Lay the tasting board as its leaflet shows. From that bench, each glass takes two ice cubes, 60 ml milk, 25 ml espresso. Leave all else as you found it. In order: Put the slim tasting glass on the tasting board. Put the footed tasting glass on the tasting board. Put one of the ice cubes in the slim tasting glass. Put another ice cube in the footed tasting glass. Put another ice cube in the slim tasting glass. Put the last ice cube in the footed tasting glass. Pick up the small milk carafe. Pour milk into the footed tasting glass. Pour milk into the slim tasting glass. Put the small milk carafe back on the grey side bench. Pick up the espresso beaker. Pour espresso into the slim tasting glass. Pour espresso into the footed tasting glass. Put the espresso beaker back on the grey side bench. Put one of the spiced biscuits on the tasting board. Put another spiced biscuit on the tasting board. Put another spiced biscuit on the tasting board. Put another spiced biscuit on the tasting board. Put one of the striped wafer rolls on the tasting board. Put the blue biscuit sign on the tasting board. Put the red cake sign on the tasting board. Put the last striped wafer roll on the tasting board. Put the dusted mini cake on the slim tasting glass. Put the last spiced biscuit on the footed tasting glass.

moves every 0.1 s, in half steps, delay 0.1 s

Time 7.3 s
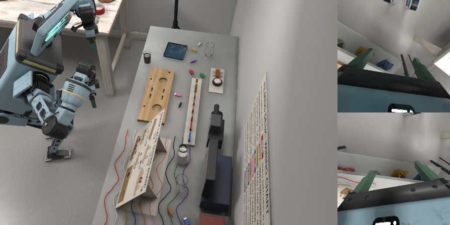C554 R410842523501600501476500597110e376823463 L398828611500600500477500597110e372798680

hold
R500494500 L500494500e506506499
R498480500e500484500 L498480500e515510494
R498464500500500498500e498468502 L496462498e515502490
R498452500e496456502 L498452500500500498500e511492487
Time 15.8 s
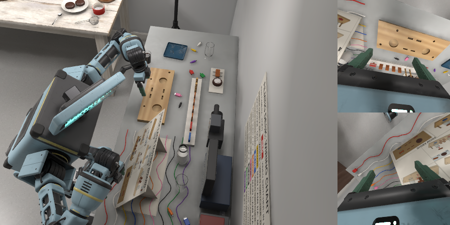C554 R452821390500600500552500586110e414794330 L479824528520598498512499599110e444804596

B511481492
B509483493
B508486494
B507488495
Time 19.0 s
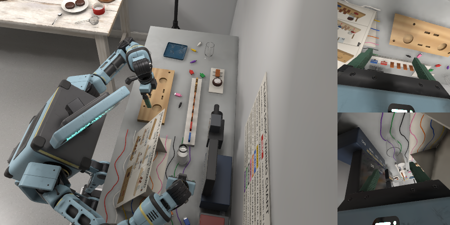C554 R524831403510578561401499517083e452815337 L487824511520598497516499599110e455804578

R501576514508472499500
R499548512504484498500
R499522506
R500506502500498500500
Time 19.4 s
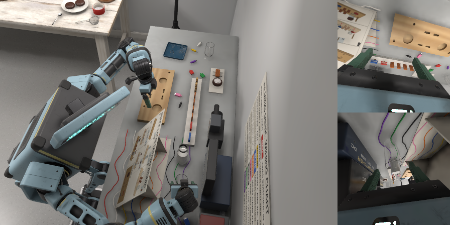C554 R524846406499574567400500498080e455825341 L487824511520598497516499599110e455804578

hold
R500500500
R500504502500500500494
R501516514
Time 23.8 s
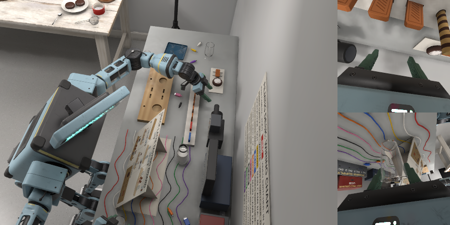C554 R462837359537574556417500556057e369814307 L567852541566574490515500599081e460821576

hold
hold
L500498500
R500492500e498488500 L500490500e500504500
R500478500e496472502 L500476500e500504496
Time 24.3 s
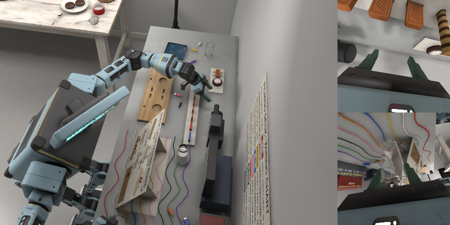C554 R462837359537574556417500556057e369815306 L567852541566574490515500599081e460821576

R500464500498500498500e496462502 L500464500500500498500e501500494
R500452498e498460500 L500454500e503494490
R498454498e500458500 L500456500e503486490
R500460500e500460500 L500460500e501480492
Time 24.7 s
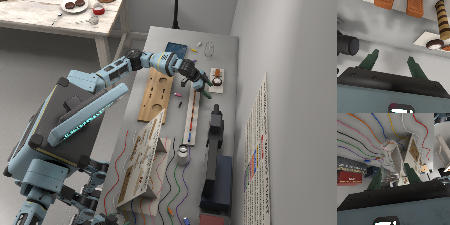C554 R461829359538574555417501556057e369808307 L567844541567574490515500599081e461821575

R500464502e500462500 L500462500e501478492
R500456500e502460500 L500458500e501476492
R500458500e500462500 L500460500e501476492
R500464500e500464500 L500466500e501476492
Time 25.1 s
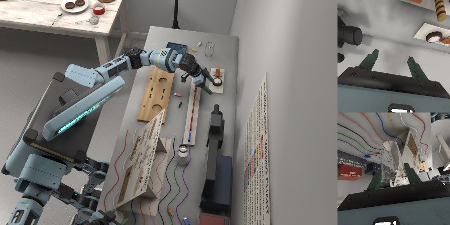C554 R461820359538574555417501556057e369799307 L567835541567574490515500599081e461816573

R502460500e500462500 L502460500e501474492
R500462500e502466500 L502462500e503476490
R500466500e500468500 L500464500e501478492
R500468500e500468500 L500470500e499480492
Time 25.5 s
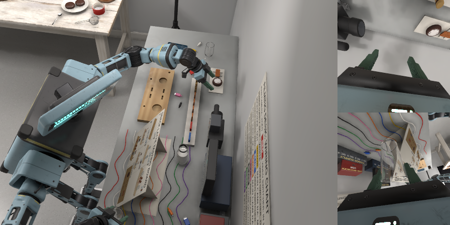C554 R461812359538574556417500556057e369791307 L567826541567574490515500599081e462811571

R500464500e500466500 L500466500e501478490
R500464500e500466500 L500466498e501480488
R500472500e500466500 L500472500e499482488
R502480500e498464500 L500486500e497488488
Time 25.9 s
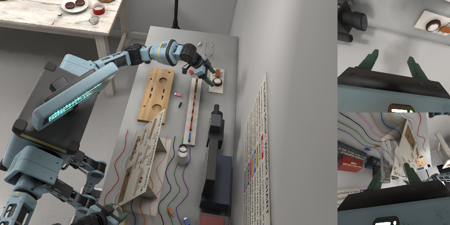C554 R461804359538574556417500556057e369784307 L567819541567574490515500599081e462806569

R502494500500500502500e500478500 L500500502500500502500e499502488
R500502500e500494500 L500506500
hold
hold
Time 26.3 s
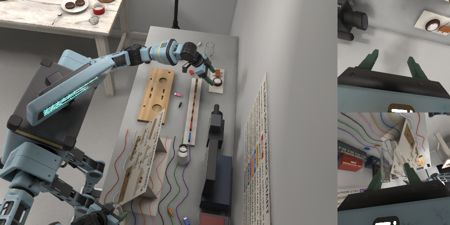C554 R462803359537574556417500556057e369779307 L567818541566575490515500599081e462806566

hold
hold
B500502500
B499505500
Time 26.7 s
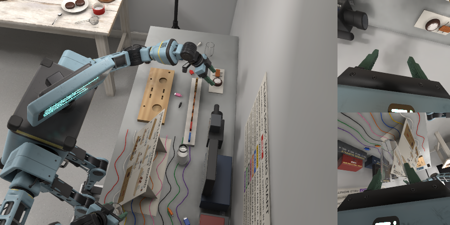C554 R462802359537574556417500556057e369779307 L567818541566574490515500599081e462805566

B498509500
B497513500
B497516500
B497519500
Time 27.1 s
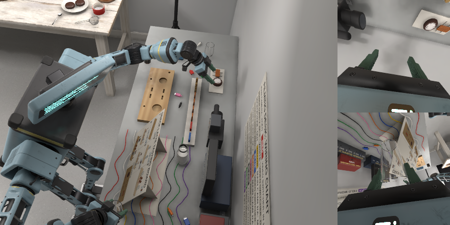C554 R462802362537574556417500556057e369779310 L567817544566574490515500599081e462805570

B496522501
B495524501
B495527500
B494530500
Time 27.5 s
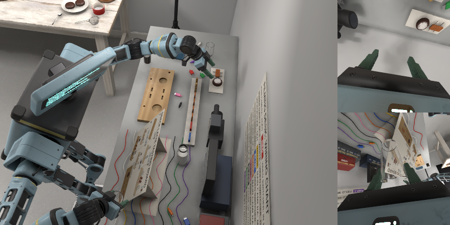C554 R462802372537574556417500556057e369779320 L567817554566574490515500599081e461805580

B494532500
B494534501
B493535500
B493536500
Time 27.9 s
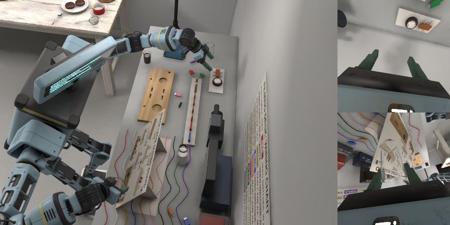C554 R461802386537574556417500556057e369779334 L566817568566574490515500599081e461805594

B493538500
B493539501
B492539501
B492538501
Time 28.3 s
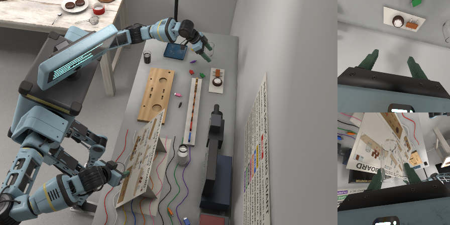C554 R461802403537574556417500556057e368779350 L566817585566574490515500599081e460805610

B493538500
B493538500
B493537500
B493536501
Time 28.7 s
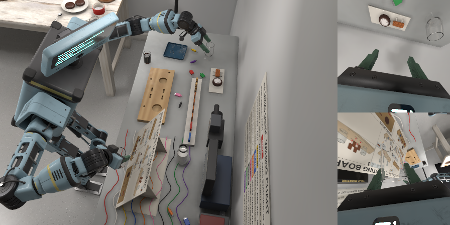C554 R460802420537574556417500555057e368779368 L565817602566574490515500599081e460805628

B493535501
B494533500
B494531500
B494529500
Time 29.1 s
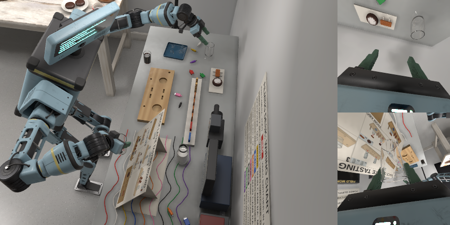C554 R460802436537574556417500555057e367779383 L564817619566574490514500599081e459805643

B495526501
B496523500
B496520500
B497517500
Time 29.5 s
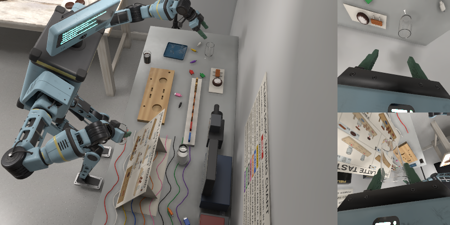C554 R459802448537574556417500555057e367779395 L564817631566574490514500599081e458805655

B497514501
B498511500
B499508500
hold
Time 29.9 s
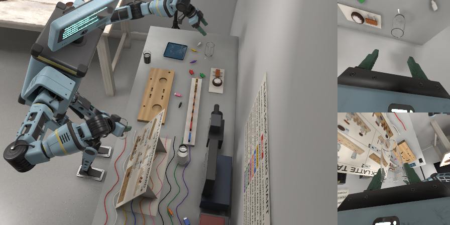C554 R459802455537574556417500555057e367779401 L563817637566574490514500599081e458805662

hold
hold
hold
hold
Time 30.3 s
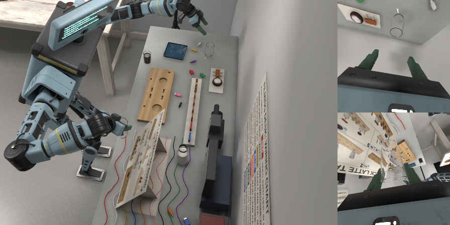C554 R459802455537574556417500555057e367779402 L564817638566574490514500599081e458805663

hold
L498516500
L496536498
L496562498
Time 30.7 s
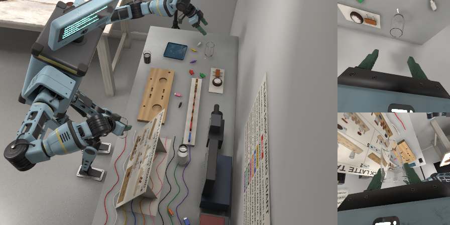C554 R459802455537574556417500555057e367779402 L563818638566574490514500599081e458806663

L494576497500502500500
L498582496
L505576494
L511558493
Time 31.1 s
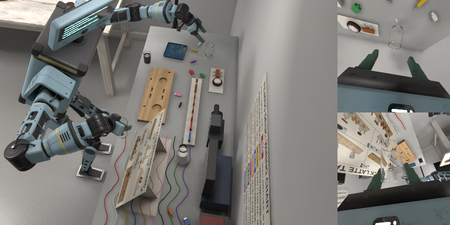C554 R459802455537574556417500555057e367779402 L563834637566574490515500599081e455812664

L512534497
L508516497
hold
hold
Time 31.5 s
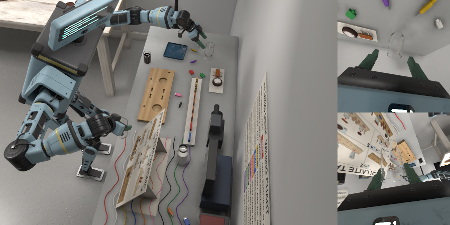C554 R459802455537574556417500555057e367779402 L565843636566574490515500599081e455816662

hold
L512512503500500500495
L525524507500500500491
L532534503
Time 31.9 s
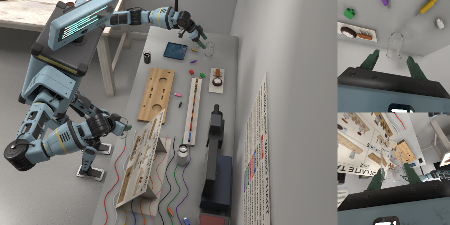C554 R459802455537574556417500555057e367779402 L567844637566574490515500599072e456816661

L534536500
L534536498
L533534495500500498500
L527532495
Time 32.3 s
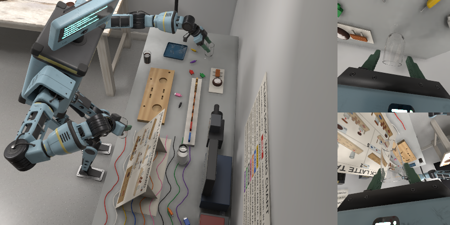C554 R459802455537574556417500555057e367779402 L574852637566574490515500599072e461817653

L523526496
L514514499500500500500
hold
hold
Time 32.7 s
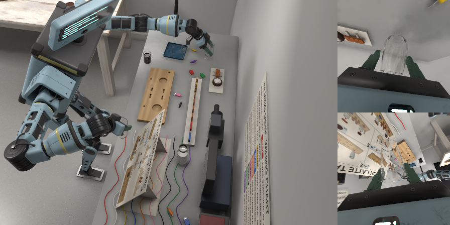C554 R459802455537574556417500555057e367779402 L578857636566574490516500599072e465817647

L498498500500500500481
hold
hold
hold
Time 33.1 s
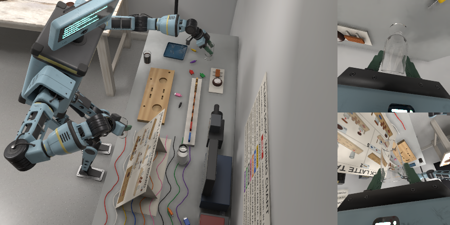C554 R459802455537574556417500555057e367779402 L578856636566574490516500599055e464817647

hold
L500502500500500500497
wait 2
Le501490506
Le501482512
Le503478512
Le503478512
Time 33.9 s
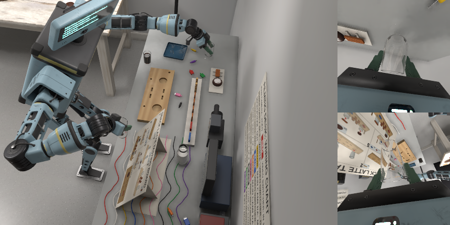C554 R459802455537574556417500555057e367779402 L578857636566574490516500599055e465815648

Le503476510
Le503476510
Le503476508
Le503478506
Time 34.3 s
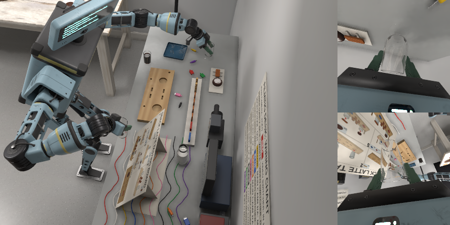C554 R459802455537574556417500555057e367779402 L578857636566574489516500599055e465810651

Le503478506
Le504476504
Le504476502
Le504476502
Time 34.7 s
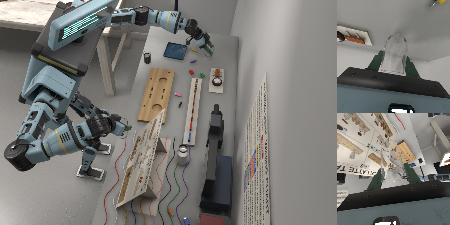C554 R459802455537574556417500555057e367779402 L578857636566574489516500599055e466805652

L500500502
hold
L502500502500500500500
hold
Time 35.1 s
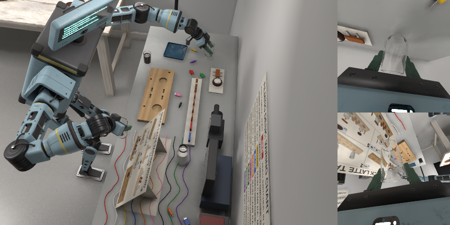C554 R459802455537574556417500555057e367779402 L578857636566574489516500599055e466802653

hold
L500480500e499484506
L498462496e499474512
L490452483
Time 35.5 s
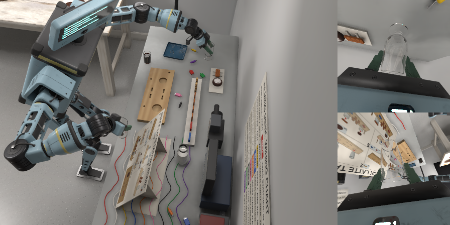C554 R459802455537574556417500555057e367779402 L578856636566574489516500599055e466801653

L474460465
L456464443498500498500
L442474423498500496500
L435478411
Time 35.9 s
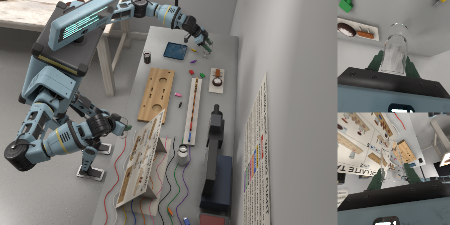C554 R459802455537574556417500555057e367780402 L572847629567574489515500599055e463796659

L433480408500500496500
L431484406499500494500e491492511
L431488408
L429490406498502496500
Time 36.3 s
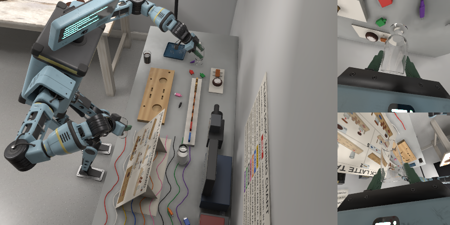C554 R459802455537574556417500555057e367780402 L558842610570571489515500599055e460794664

L429492406499502494500
L431492406499500494500
L431492406499500494500e523508468
L431494406498500496500e528508461
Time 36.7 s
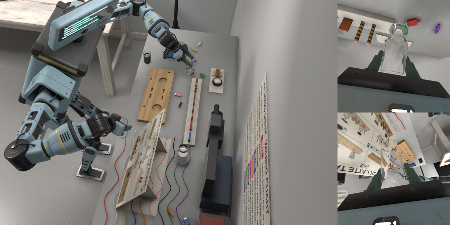C554 R459802455537574556417500555057e367779402 L542840590573568489515500599055e462797661

L431496406499500494500e531512453
L429498406501500494500e534516443
L431498408500500496500e535516435
L431500408498500496500e534518427
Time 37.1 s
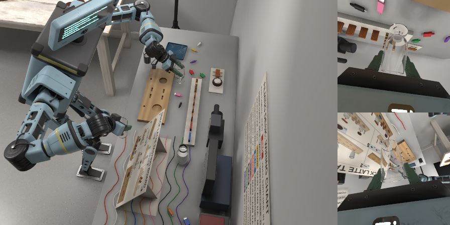C554 R459802455537574556417500555057e367779402 L527839569576564488515500599055e468799651

L431500408499500494500e533520419
L429502408e530522409
L431506408500500496500e525524400
L431508408499500494500e517524395
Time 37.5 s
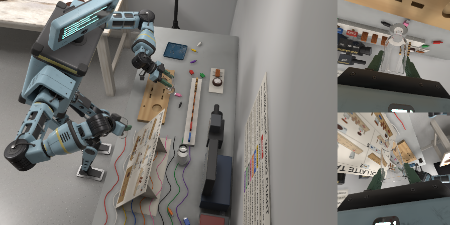C554 R459802455537574556417500555057e367779402 L511840550578562488515500599055e475803633

L433512410e509526396
L444518424500502498500e502526410
L458526443500502498500e497524431
L477530471e494520463
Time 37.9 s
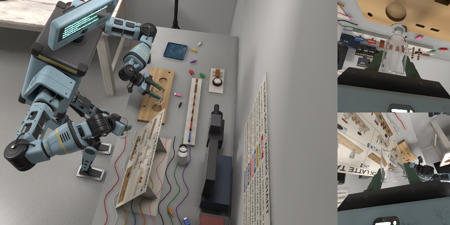C554 R459802455537574556417500555057e367779402 L497842531580559488515500599055e477809611

L491530491e493516487
L498520500
hold
hold
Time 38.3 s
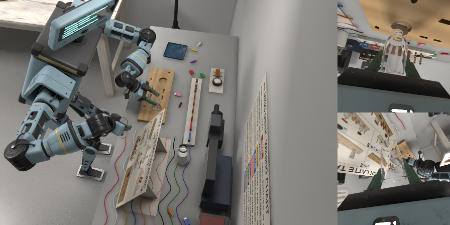C554 R459802455537574556417500555057e367779402 L494848527580559487516500599055e476812606

hold
L502500502
L501502506
L503504508500498500500
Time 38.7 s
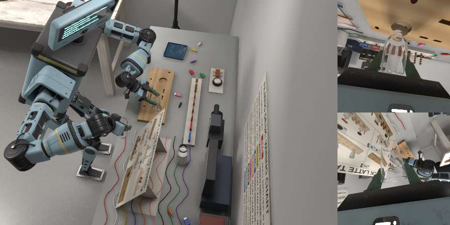C554 R459802455537574556417500555057e367779402 L494849527580559487516500599055e476812607

L503506510
L501506506
L498506502
L496506500
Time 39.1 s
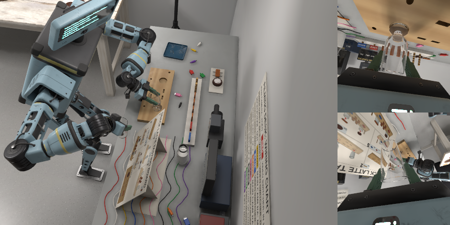C554 R459802455537574556417500555057e367779402 L495850529580559488515500599055e476813608

L496508502
L500508500502500504500
L504506500501500510500
L506506499501500514500
